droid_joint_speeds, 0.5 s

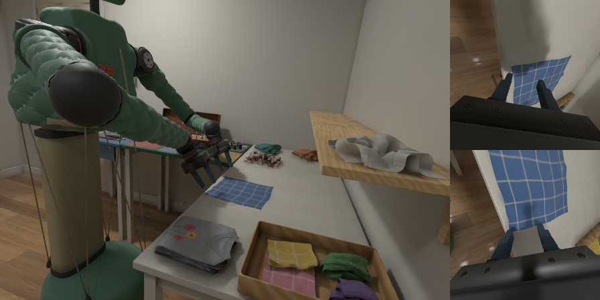R joints 77 32 -115 125 -156 73 23, 602 1 834, 55 14 -82, 83 -6 55, 49. L joints 13 54 -41 129 -149 65 135, 603 228 834, 52 -25 -82, 81 -14 56, 51. Torso joints 754. Base. Camera 931 -849 1213, -29 92 -25, 94 32 8

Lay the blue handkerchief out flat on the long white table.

[0.11, -0.11, 0.05, -0.02, 0.23, 0.27, 0.02, 0.40, 0.12, 0.03, 0.02, 0.01, 0.22, 0.02, -0.16, 0.36, 0.000, 0.000, 0.000, 0.000]
